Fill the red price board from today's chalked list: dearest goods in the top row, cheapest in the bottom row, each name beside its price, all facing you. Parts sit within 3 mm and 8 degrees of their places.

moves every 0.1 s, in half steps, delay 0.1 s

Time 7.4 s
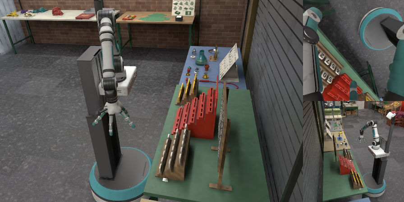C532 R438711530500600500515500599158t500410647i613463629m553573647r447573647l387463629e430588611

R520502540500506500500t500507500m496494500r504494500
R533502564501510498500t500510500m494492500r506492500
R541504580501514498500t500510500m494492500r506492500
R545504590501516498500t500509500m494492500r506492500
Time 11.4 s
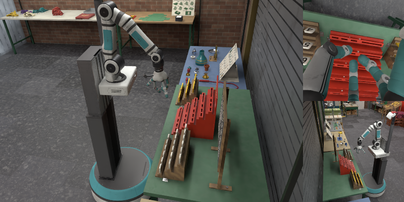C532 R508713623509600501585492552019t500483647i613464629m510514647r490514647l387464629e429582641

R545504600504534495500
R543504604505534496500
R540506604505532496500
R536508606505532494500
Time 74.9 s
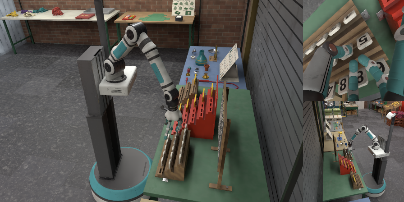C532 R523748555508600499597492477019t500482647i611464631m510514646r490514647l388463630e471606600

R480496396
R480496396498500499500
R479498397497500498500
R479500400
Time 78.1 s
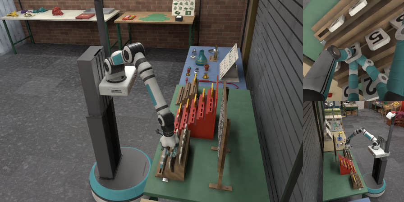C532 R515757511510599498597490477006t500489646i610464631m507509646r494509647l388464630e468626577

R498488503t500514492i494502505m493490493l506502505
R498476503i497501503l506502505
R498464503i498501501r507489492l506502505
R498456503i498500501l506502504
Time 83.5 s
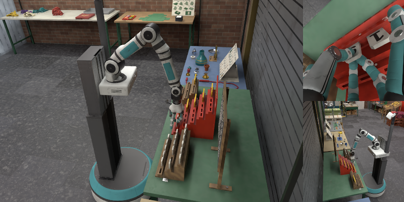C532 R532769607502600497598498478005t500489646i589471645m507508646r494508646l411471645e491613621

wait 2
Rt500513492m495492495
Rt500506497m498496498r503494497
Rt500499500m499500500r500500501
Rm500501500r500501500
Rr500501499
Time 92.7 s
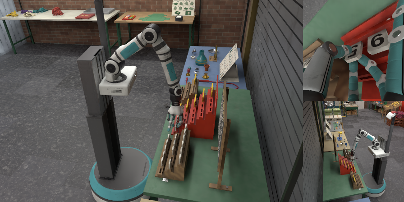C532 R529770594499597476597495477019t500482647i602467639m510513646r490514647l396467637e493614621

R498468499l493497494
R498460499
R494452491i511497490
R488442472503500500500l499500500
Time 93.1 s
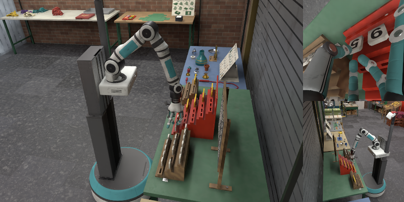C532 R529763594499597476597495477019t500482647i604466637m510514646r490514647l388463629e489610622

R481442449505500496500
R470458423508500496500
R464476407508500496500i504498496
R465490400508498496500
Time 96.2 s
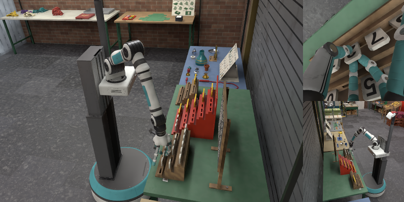C532 R505770528510599497597490477017t500484647i611464631m510513647r490513647l387463629e467623578

Rt500506500m497496500r503495500
Rt500506500m497496500r503495500
Rt500501499m499499499r502497499
Rt500506496i501500499m497496497r503496496l501501501
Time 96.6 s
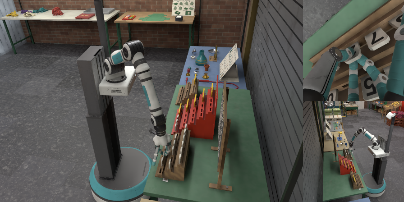C532 R505769528510599497597490477008t500489648i611464631m507510648r493510648l387463629e467623578

Rt500511492i498501501m494492494r506492493l504501504
Rt500516490i495502504m492489492r508489492l507502506
Ri494502505
R499492502t500514492i495501504l506502505
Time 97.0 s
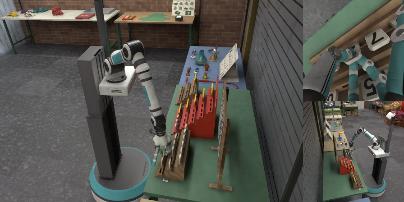C532 R505770528510599497597490477006t500490646i605466636m507509646r493509646l391464633e467623578

R499482502i497501502m493490493l506502505
R498470503l506502505
R498460503l506502504
R499448504i497501502l503501502
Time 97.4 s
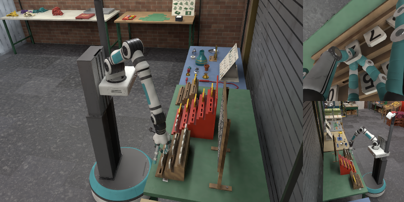C532 R505765528510599497597490477006t500490647i600467640m507509646r494509647l398467638e467621579

R502430507i496501503
R507416518l503501502
R515408533502500501500i499501501
R522410551i502500499
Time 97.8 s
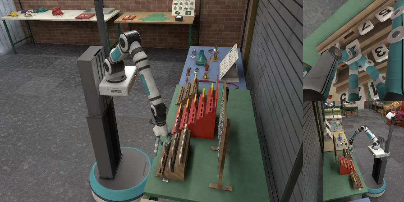C532 R506750530510599497597489477006t500490647i597468642m507509646r494509647l401468641e464612586

R531426570500500503500
R537446584
R544468592
R546484596502500501500
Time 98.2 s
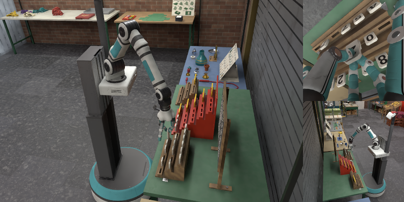C532 R513736545509600497597491477006t500490647i599468641m507509646r494509647l403468642e462601599

R547498599500500503500
R547504599
R547508599502500501500
R545512598502500501500
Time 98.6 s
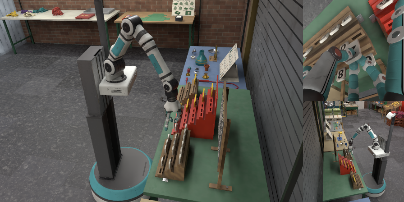C532 R524736566507600497597492477006t500490647i599468641m507509646r494509647l403468642e466597609

R546512596
R545512598502498501500
R545510598
R547510599502500501500
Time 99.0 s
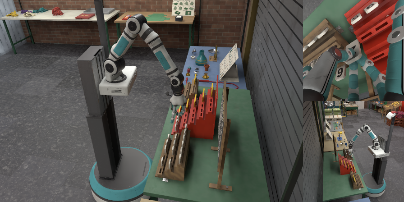C532 R534739587505600497597494477006t500490647i599468641m507509646r494509647l403468642e472598617

R547510599
R545512595500500500500
R541514587
R536520573502500501500
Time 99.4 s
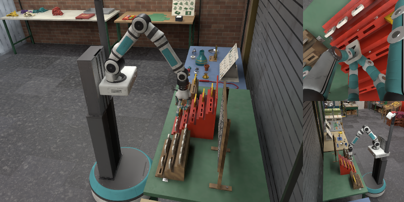C532 R544742608505600496597495477006t500490647i599468641m507509646r494509647l403468642e478600626

R523526549
R511530525
R501526508
R499518502
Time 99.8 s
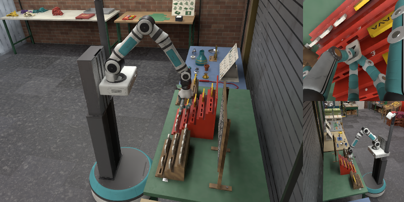C532 R549748618503600497597496477006t500490647i599468641m507509646r494509647l403468642e485604631

hold
hold
hold
hold
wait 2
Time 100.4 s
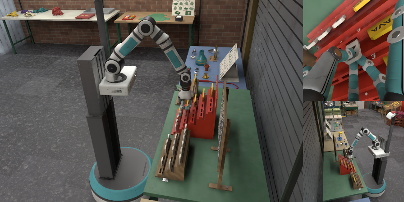C532 R549750618504600497597496477006t500490647i599468641m507509646r494509647l403468642e486605630

R498500496
hold
R498498496
hold
hold
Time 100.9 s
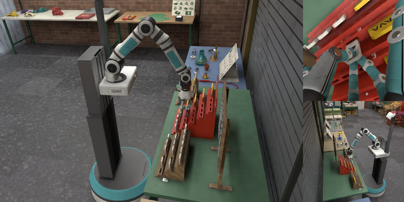C532 R549750617504600497597496477006t500490647i599468641m507509646r494509647l403468642e486606630

hold
R496502499
R496508499502500497500
R494510498
R497510498500498497500
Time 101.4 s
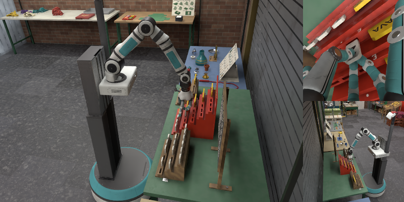C532 R549751617505600498597495477006t500490647i599468641m507509646r494509647l403468642e487606630

R497510498
R497510500
R497510500
R498510499
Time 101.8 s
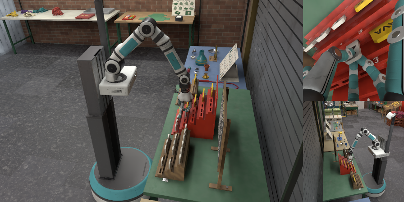C532 R549754617506600498597494478006t500490647i599468641m507509646r494509647l403468642e488607630

R498510499
R498508499
R498510499
R498510499
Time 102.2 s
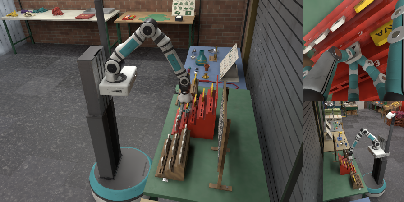C532 R549756617506600498597494478006t500490647i599468641m507509646r494509647l403468642e489608629

R498506499
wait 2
Rt500508495m496494496r504493496
Rt500501499m499499499r501499499
Rt500499500m500501500r500501500
Rm500501500r500501500
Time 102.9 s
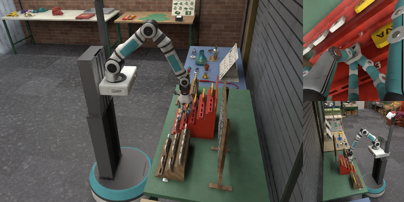C532 R549757617506600498597494478007t500489647i599468641m507510646r493510647l403468642e490609629

Rt500500499m501501500r499501500
Rt500499500
Rt500496500m502503500r497503500
Rt500493500i506498495m503504500r496504500l493498495
Rt500495500i505498496r497503500l491497493
Ri510496492m501501500r499502500l490497493
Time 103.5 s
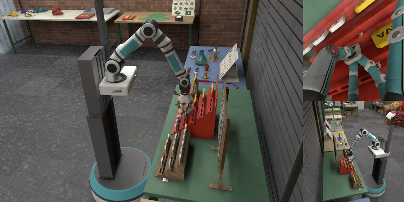C532 R549757617506600498597494478015t500485647i600468640m509513646r491513647l403468641e490609629

R498492499i510496492l490497492
R498480499i508497494l492498493
R495468496
R493460492i504499496l497499497
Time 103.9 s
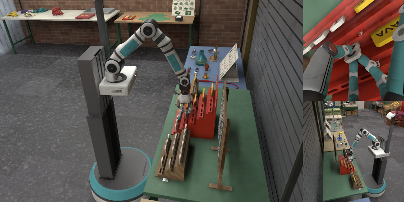C532 R549756617506600498597494478019t500482647i608465633m510514646r490514647l391464632e489608629

R484464478i504499496
R465482452501502498500
R449500428
R439512413
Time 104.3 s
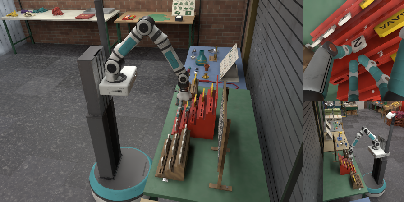C532 R545749612506600498597493477019t500482647i612464630m510514646r490514647l388464629e484604627

R437518409500500497500
R437520409
R436520411
R438520412498500499500
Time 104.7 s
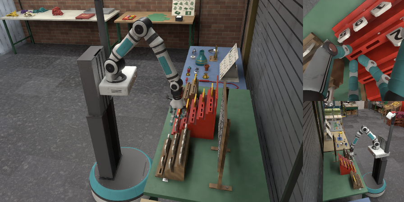C532 R533753594508600498597492477019t500482647i612463629m510514646r490514647l388464629e479603617

R438522412498500496500
R438524415
R446526425
R461532444
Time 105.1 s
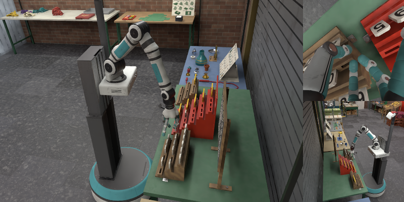C532 R520758575510599498597490477019t500482647i612463629m510514646r490514647l388464629e475606605

R476538468
R489534487498502499500
R496526499
R497522500
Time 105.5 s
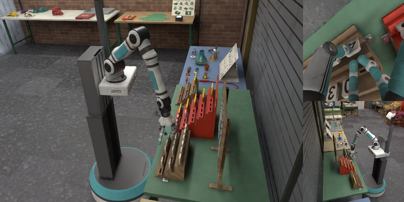C532 R514766567510599498597490477019t500482647i612463629m510514646r490514647l388464629e476611597

R497518500
R499510502
hold
hold
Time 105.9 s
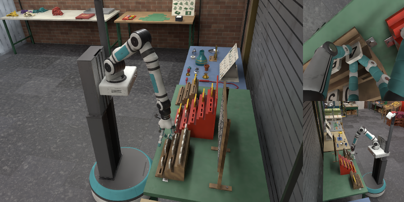C532 R514770567510599498597489476019t500482647i612463629m510514646r490514647l388464629e477614595

R497498500
Rt500503500m499498500r502497500
Rt500506500m497496500r503496500
Rr503495500
Rt500506500m497496500r503495500
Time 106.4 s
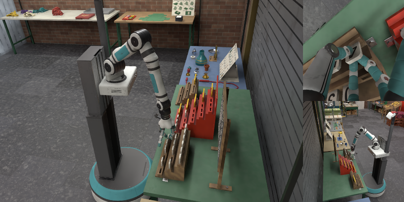C532 R514770567510599498597489476013t500486647i612463629m509512647r491512647l388464629e477614595

Rt500506500m497496500r503495500
Rt500501500m497496500
Rt500505497i500500501m498497498r503496497
Rt500510493i496501503m495493494r506492493l504501504
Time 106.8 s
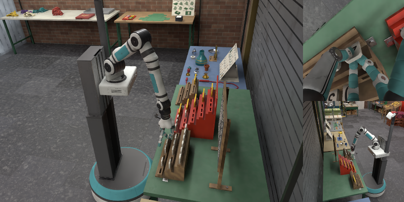C532 R514769567510599498597489476008t500488648i612463629m507510648r493509648l388464629e477614595

Rt500516490i494502505m493490492r509489491l506502505
Ri494502505m492490492l506502505
R499494502i494502505r508489492l506502505
R499484502i494502505l506502505
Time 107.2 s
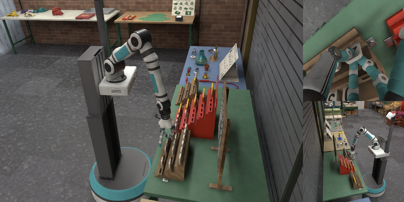C532 R514770567510599498597489476005t500490647i607465634m506509646r494509647l393465634e478614595

R500472500i494502504m493490493l506502504
R500464500i494502504l506502504
R501456506i494502504l506502504
R511444515i493502504l507502504
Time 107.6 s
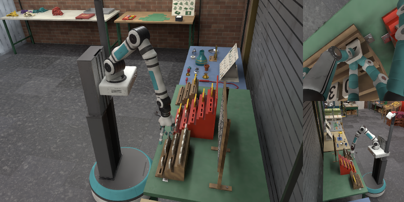C532 R514764567510599498597489476005t500490647i600467639m506509646r494509647l400468639e475610597

R525436531500500503500i493502504l507502504
R541442552i493502504
R555452567500500503500i495502503l504502502
R562466575500498503500
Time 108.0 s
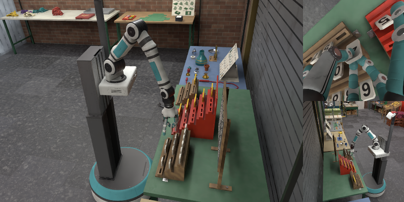C532 R521752575509600497597491476005t500490647i592470644m506509646r494509647l407470644e472603606

R565474577502498504500i498501501l503501501
R566478578502500504500
R565480577
R558484573502500501500
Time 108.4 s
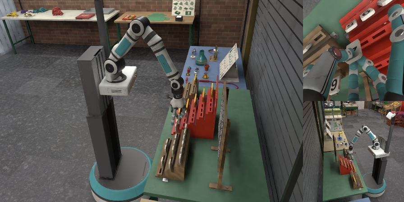C532 R535746592506600498597494477005t500490647i590471645m506509646r494509647l411471645e477601617

R548494560502500501500
R535510540
R519520521500500500500
R505522506
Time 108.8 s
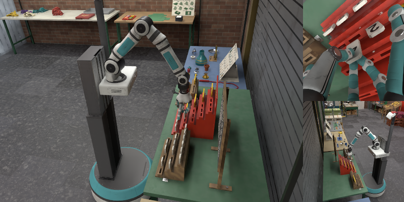C532 R545747603505600498597495476005t500490647i589471645m506509646r494509647l411471645e482603623

R499516502
R497508500
hold
R498498499
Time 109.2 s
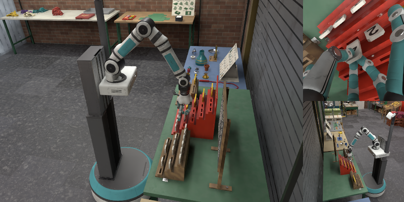C532 R545750604505600498597495476005t500490647i589471645m506509646r494509647l411471645e484605623

hold
R498500499
R497504498
R497508498503500500500
R497510498
R498510499
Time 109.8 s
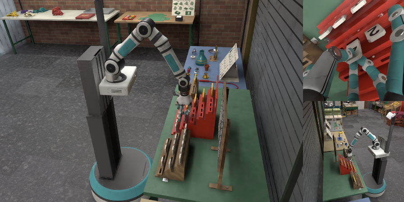C532 R545751603505600498597495477005t500490647i589471645m506509646r494509647l411471645e485606623

R498510499
R498510499
R498510499
R497510500t500513492r507489493
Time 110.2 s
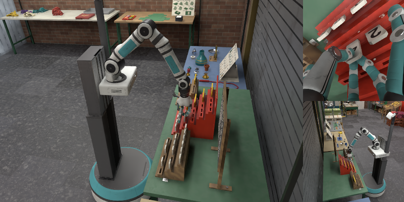C532 R545754603505600499597495476005t500490647i589471645m506509646r494509647l411471645e486607622

R497510500
R497510500
R498510499
R498508499
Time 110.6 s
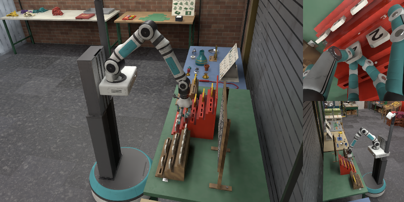C532 R545756603505600499597495476005t500490647i589471645m506509646r494509647l411471645e488609621

R498504499
hold
hold
Rt500509495m495493495r504493495
Rt500502499m499498499r501498499
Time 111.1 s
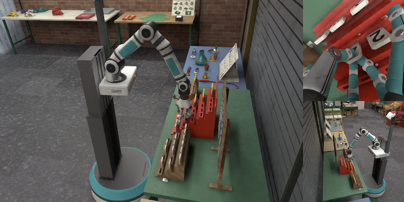C532 R546757603505600499597495476006t500489647i589471645m507509646r493509647l411471645e489610621

Rt500499500m500501500r500501500
hold
Rt500499500m501501500r499501500
hold
Rt500496499m502503499r498503499
Rt500494499i510497495m503504499r497504499l490497495
Ri513496492m502503500l487496492
Rt500498500i516495490l487496492
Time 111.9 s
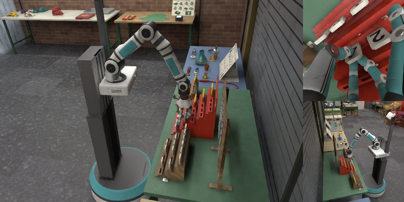C532 R546757603505600499597495476014t500485646i591470644m509512646r491512646l409470644e489610621

R497494500i512496491l487496491
R497482500i510496492
R497468498i507498494l492497494
R493458492l495498495
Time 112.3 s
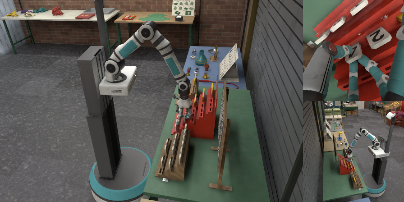C532 R545756603505600499597495476019t500483646i608465634m510514646r489514646l393465634e488609622

R484460478i503499498
R467474451
R448490425l496499496
R438500412500500497500l496499496
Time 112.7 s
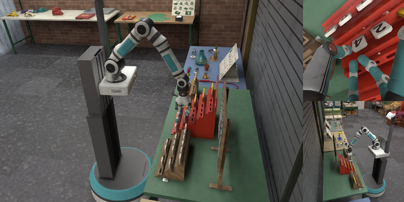C532 R542749598505600499597495477019t500483646i613463629m510514646r489514646l391464633e482604620

R436504408i501500499
R433506409498500496500l496499496
R434508407
R433510409498500499500l496499496
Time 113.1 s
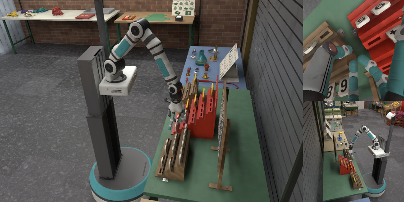C532 R529750579508600499597492477019t500483646i611464631m510514646r489514646l390465632e475603611

R436516411498500499500i503499497
R440530416498500496500
R448546429
R466556455i502499498l496498496
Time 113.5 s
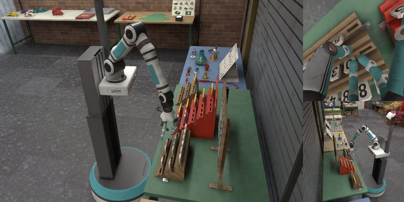C532 R516754560510600499597490477019t500483646i612464630m510514646r489514646l390465632e470606599

R484554478
R494542495
R499530502i500500499l499500499
R498526503
